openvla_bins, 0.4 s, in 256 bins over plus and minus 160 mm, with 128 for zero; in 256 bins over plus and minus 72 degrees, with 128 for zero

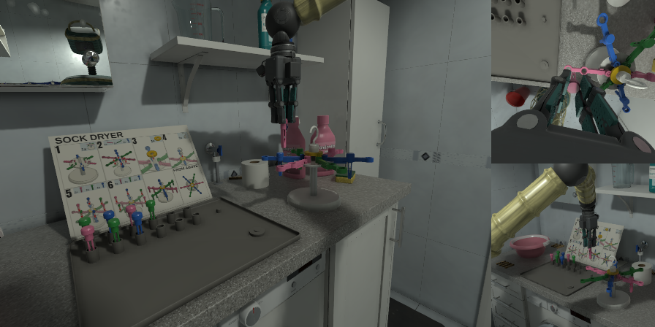R 101 -127 648, 4 97 22, 87 -14 47, 20. Base. Camera 307, -5 -97 -22

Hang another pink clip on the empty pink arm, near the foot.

150 134 135 128 128 128 1 128 128 128
